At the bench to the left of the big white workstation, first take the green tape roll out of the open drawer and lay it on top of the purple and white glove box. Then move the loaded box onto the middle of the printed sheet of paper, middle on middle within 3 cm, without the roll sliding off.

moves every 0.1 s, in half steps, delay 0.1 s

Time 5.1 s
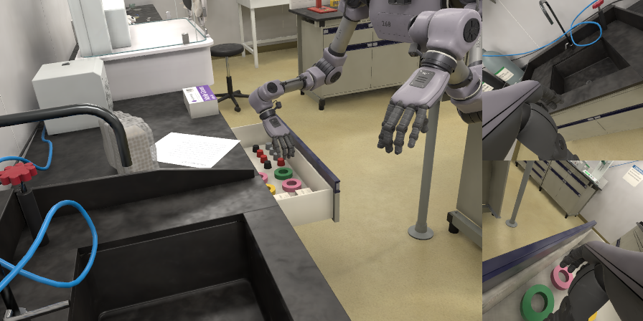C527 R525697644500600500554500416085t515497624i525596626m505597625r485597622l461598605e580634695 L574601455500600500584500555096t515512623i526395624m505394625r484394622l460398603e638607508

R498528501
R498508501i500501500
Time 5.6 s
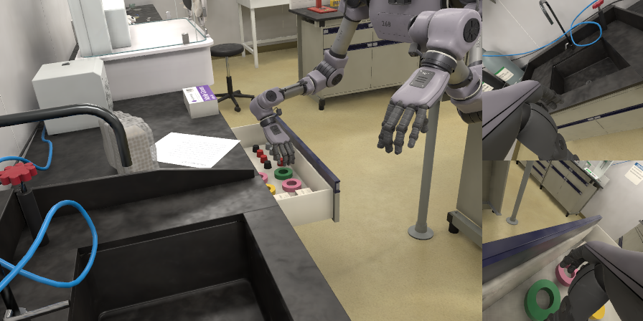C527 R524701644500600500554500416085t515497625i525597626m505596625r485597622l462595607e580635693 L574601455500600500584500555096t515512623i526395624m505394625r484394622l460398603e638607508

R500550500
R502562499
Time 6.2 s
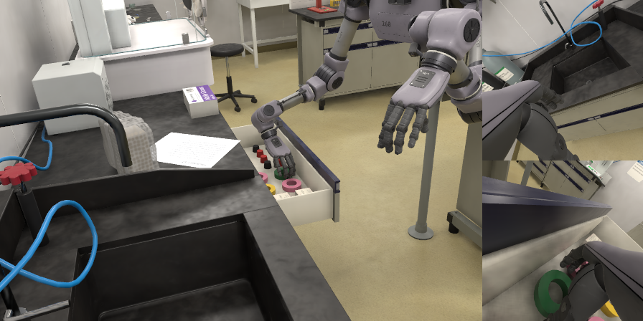C527 R525716644500600500554500416085t515497625i525597626m505596625r485597622l462595607e578636685 L574601455500600500584500555096t515512623i526395624m505394625r484394622l460398603e638607508

hold
hold
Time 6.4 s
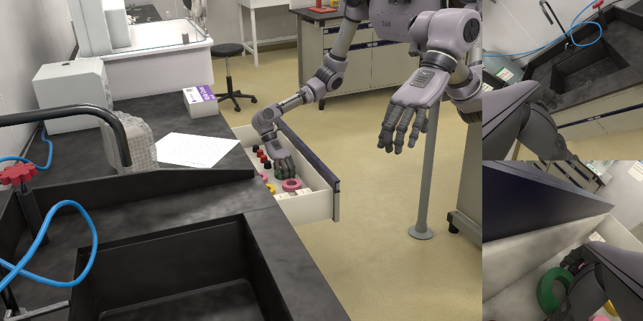C527 R525717644500600500554500416085t515497625i525597626m505596625r485597622l462595607e578637685 L574601455500600500584500555096t515512623i526395624m505394625r484394622l460398603e638607508

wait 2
Rt500503500i500497500m500496500r500496500l501497501
Rt500504500i500496500m500495500r500495500l501496502
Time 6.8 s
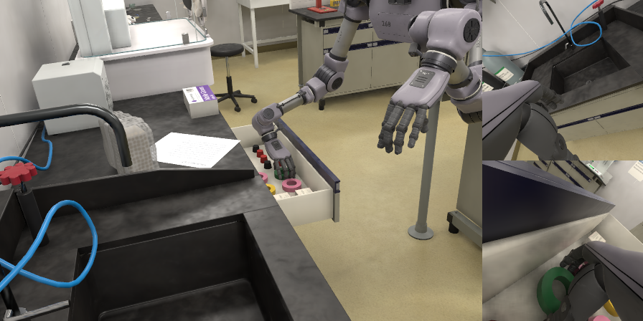C527 R525717644500600500554500416083t515498625i525596626m505595625r485596622l462594607e578637685 L574601455500600500584500555096t515512623i526395624m505394625r484394622l460398603e638607508

Rt500504500i500496500m500495500r500495500l500498501
Rt500504500i500496500m500495500r500495500l501497501
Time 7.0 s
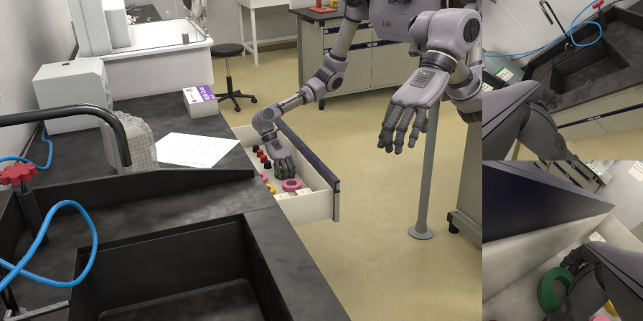C527 R525717644500600500554500416077t515501625i525593626m505592625r485593622l462592608e578637685 L574601455500600500584500555096t515512623i526395624m505394625r484394622l460398603e638607508

Rt500504500i500496500m500495500r500495500
Ri500496500m500495500r500495500l501497501
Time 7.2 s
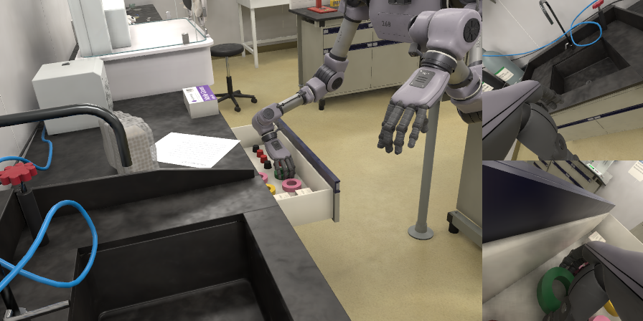C527 R525717644500600500554500416071t515503625i524590626m505589625r485589622l463590609e578637685 L574601455500600500584500555096t515512623i526395624m505394625r484394622l460398603e638607508

Rt500503500i500496500m500495500r500495500l501496501
Rt500504500i500496500m500495500r500495500l501493501
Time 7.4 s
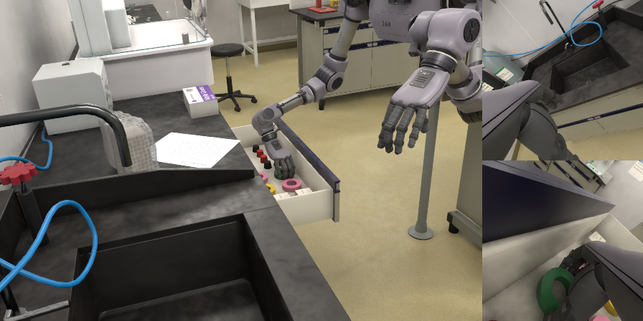C527 R525717644500600500554500416068t515504625i524588626m505586625r486586622l463588609e578637685 L574601455500600500584500555096t515512623i526395624m505394625r484394622l460398603e638607508

Rt500499500i500496500m500499500r500495500
Rt500501500i500499500l501496500
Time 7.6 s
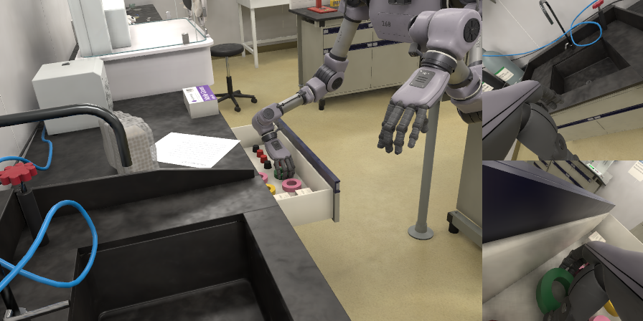C527 R525717644500600500554500416067t515504625i524587626m505585625r486583622l464583610e578637685 L574601455500600500584500555096t515512623i526395624m505394625r484394622l460398603e638607508

Rt500508500i500498500m500499500
Rt501515500i500495500m500497500
R500492500t501515500i500494500m500496500
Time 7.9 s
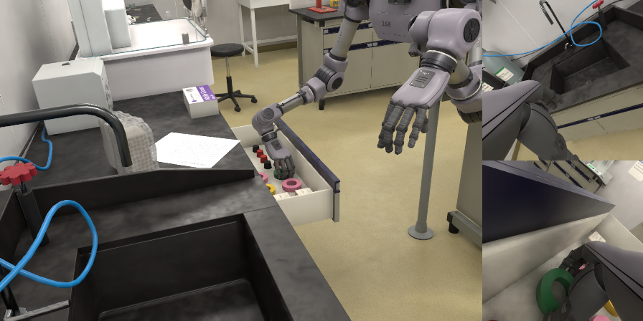C527 R525717644500600500554501416066t515505625i524587625m505585625r486582622l465581610e578637685 L574601455500600500584500555096t515512623i526395624m505394625r484394622l460398603e638607508

R500476500t501514499i499492500m500493499r500499500
R500452500i499491500r500498500l500499500
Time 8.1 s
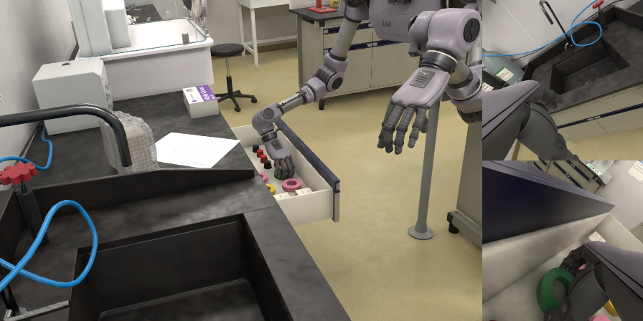C527 R525716644500600500554500416064t515507625i524587625m505586626r486581622l465581610e579636686 L574601455500600500584500555096t515512623i526395624m505394625r484394622l460398603e638607508

R500428500
R500412500
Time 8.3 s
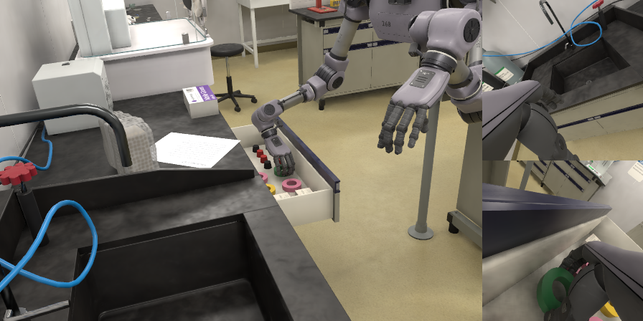C527 R525710644499600500554501416064t515507624i524586626m505585625r486580622l465580610e580636690 L574601455500600500584500555096t515512623i526395624m505394625r484394622l460398603e638607508

R498400501
R498394501499500498500
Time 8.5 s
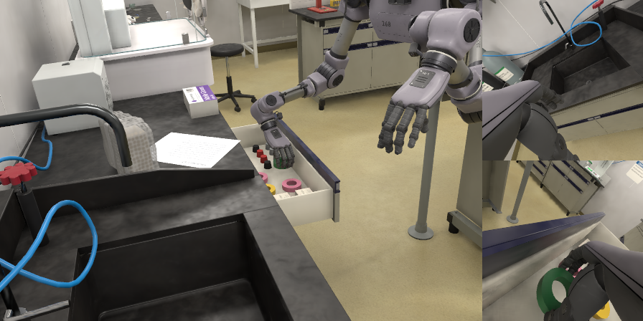C527 R525700644499600501554501416064t515506624i524586626m505585625r486580622l465580610e580634696 L574601455500600500584500555096t515512623i526395624m505394625r484394622l460398603e638607508

R500394500
R496394498499502498500
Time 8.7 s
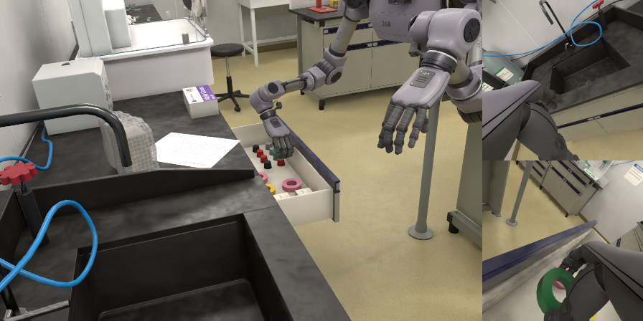C527 R525688644499600500554501416064t515506624i524586626m505585625r486580622l465580610e578631702 L574601455500600500584500555096t515512623i526395624m505394625r484394622l460398603e638607508

R492394496499506498500
R483396492499510498500
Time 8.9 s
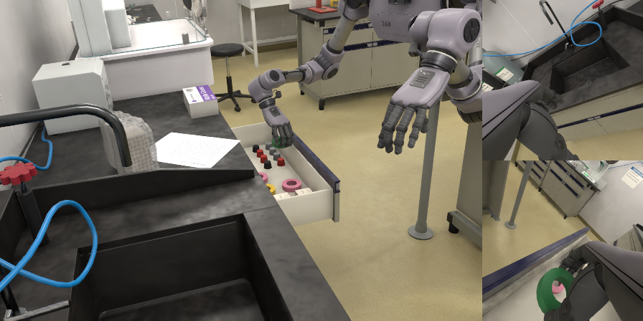C527 R524676644500600500553500415064t515506624i524586626m505585625r486580622l465580610e575626708 L574601455500600500584500555096t515512623i526395624m505394625r484394622l460398603e638607508

R472400487499516498500
R463404481500522500500
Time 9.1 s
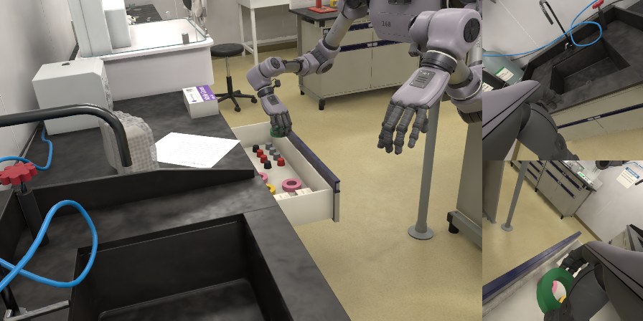C527 R522665643500600500550500413064t515506624i524586626m505585625r486580622l465580610e569621712 L574601455500600500584500555096t515512623i526395624m505394625r484394622l460398603e638607508

R457406478500528500500
R451410477499532498500
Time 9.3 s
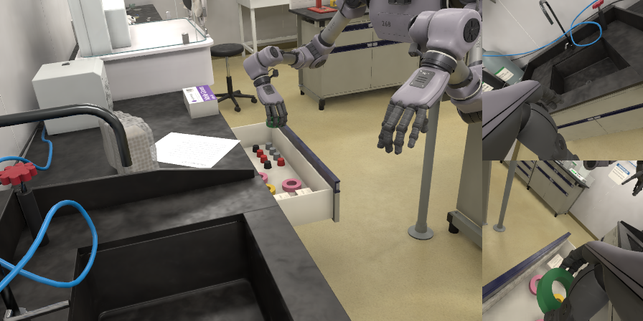C527 R518655641500600501542501409064t515506624i524586626m505585625r486580622l465580610e564616714 L574601455500600500584500555096t515512623i526395624m505394625r484394622l460398603e638607508

R447414475499534498500
R453426476500530500500
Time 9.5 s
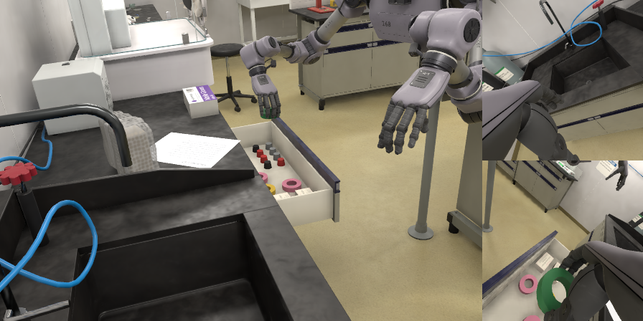C527 R513645638500600500530500405064t515506624i524586626m505585625r486580622l465580610e559613714 L574601455500600500584500555096t515512623i526395624m505394625r484394622l460398603e638607508

R461440481498526501500
R475462488498516501500
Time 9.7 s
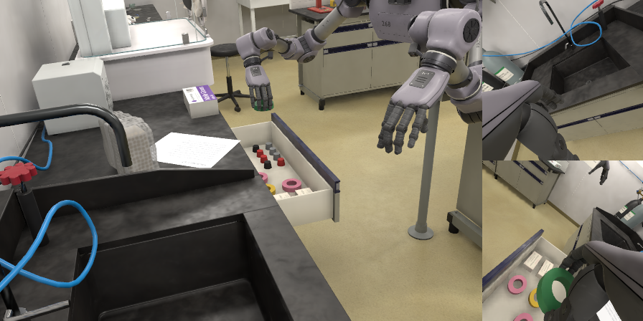C527 R508637635500600500519500402064t515506624i524586626m505585625r486580622l465580610e555612712 L574601455500600500584500555096t515512623i526395624m505394625r484394622l460398603e638607508

R491484497500506500500
R499498498
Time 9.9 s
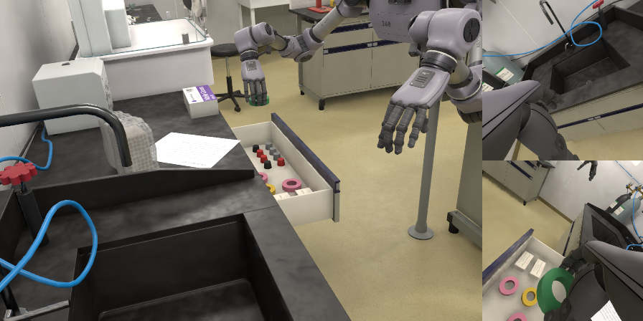C527 R505634635500600500514500401064t515506624i524586626m505585625r486580622l465580610e554612711 L574601455500600500584500555096t515512623i526395624m505394625r484394622l460398603e638607508

hold
hold
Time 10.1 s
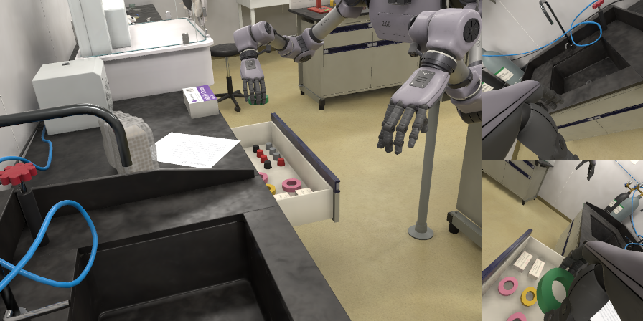C527 R506634634500600500514500401064t515506624i524586626m505585625r486580622l465580610e554612711 L574601455500600500584500555096t515512623i526395624m505394625r484394622l460398603e638607508

R489500509501508502500
R478500522501516502500
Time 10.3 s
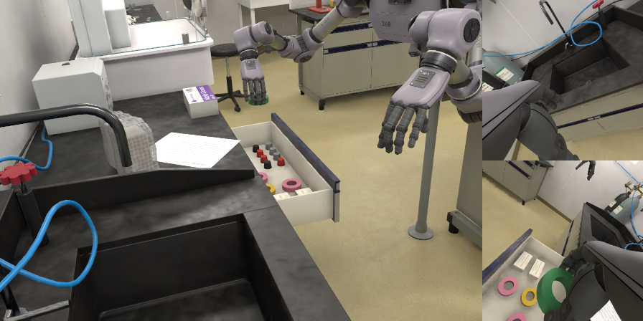C527 R505634634500600500514500401064t515506624i524586626m505585625r486580622l465580610e554611712 L574601455500600500584500555096t515512623i526395624m505394625r484394622l460398603e638607508

R466498532500524500500
R459500539500530500500
